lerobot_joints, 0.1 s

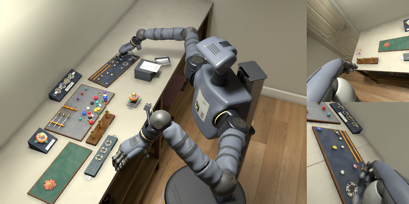R joints 96 109 -108 77 108 -41 -28, 339 -733 36, 4 -1 -100, 97 -24 4, 24, tips 17 20 106, 17 74 108, 6 44 74, -10 40 66, -21 39 59. L joints 110 57 -68 98 82 -99 39, 531 301 374, 0 0 -100, -100 0 0, 96, tips 15 12 123, 21 -106 124, 4 -106 125, -13 -107 122, -28 -104 102. Torso joints 659. Base. Camera 676 1073 1420, -20 -69 -69, -96 27 1
{"right_j1.pos": 95.6, "right_j2.pos": 109.1, "right_j3.pos": -107.8, "right_j4.pos": 76.9, "right_j5.pos": 108.3, "right_j6.pos": -40.9, "right_j7.pos": -27.5, "right_grip.pos": 25, "right_thumb_x.pos": 16.6, "right_thumb_y.pos": 19.6, "right_thumb_z.pos": 106.2, "right_index_x.pos": 16.8, "right_index_y.pos": 74.0, "right_index_z.pos": 107.8, "right_middle_x.pos": 6.4, "right_middle_y.pos": 43.7, "right_middle_z.pos": 74.3, "right_ring_x.pos": -9.8, "right_ring_y.pos": 39.9, "right_ring_z.pos": 65.9, "right_little_x.pos": -21.2, "right_little_y.pos": 38.8, "right_little_z.pos": 59.4, "left_j1.pos": 109.9, "left_j2.pos": 56.9, "left_j3.pos": -68.1, "left_j4.pos": 97.9, "left_j5.pos": 81.8, "left_j6.pos": -98.6, "left_j7.pos": 38.6, "left_grip.pos": 100, "left_thumb_x.pos": 15.1, "left_thumb_y.pos": 12.0, "left_thumb_z.pos": 123.1, "left_index_x.pos": 21.1, "left_index_y.pos": -105.7, "left_index_z.pos": 124.2, "left_middle_x.pos": 4.0, "left_middle_y.pos": -106.2, "left_middle_z.pos": 125.3, "left_ring_x.pos": -12.5, "left_ring_y.pos": -106.9, "left_ring_z.pos": 121.5, "left_little_x.pos": -28.1, "left_little_y.pos": -104.4, "left_little_z.pos": 102.2, "t1.pos": 658.9, "forward.pos": 0.0, "left.pos": 0.0, "turn_left.pos": 0.0}

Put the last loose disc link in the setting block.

{"right_j1.pos": 96.0, "right_j2.pos": 108.5, "right_j3.pos": -110.4, "right_j4.pos": 76.1, "right_j5.pos": 110.0, "right_j6.pos": -39.1, "right_j7.pos": -28.9, "right_grip.pos": 25, "right_thumb_x.pos": 16.6, "right_thumb_y.pos": 19.2, "right_thumb_z.pos": 106.9, "right_index_x.pos": 16.8, "right_index_y.pos": 73.5, "right_index_z.pos": 108.1, "right_middle_x.pos": 6.4, "right_middle_y.pos": 43.9, "right_middle_z.pos": 74.1, "right_ring_x.pos": -9.9, "right_ring_y.pos": 40.1, "right_ring_z.pos": 65.2, "right_little_x.pos": -20.8, "right_little_y.pos": 38.7, "right_little_z.pos": 59.1, "left_j1.pos": 109.9, "left_j2.pos": 56.9, "left_j3.pos": -68.1, "left_j4.pos": 97.9, "left_j5.pos": 81.8, "left_j6.pos": -98.6, "left_j7.pos": 38.6, "left_grip.pos": 100, "left_thumb_x.pos": 15.1, "left_thumb_y.pos": 12.0, "left_thumb_z.pos": 123.1, "left_index_x.pos": 21.1, "left_index_y.pos": -105.7, "left_index_z.pos": 124.2, "left_middle_x.pos": 4.0, "left_middle_y.pos": -106.2, "left_middle_z.pos": 125.3, "left_ring_x.pos": -12.5, "left_ring_y.pos": -106.9, "left_ring_z.pos": 121.5, "left_little_x.pos": -28.1, "left_little_y.pos": -104.4, "left_little_z.pos": 102.2, "t1.pos": 658.9, "forward.pos": -0.3, "left.pos": 0.0, "turn_left.pos": 0.0}
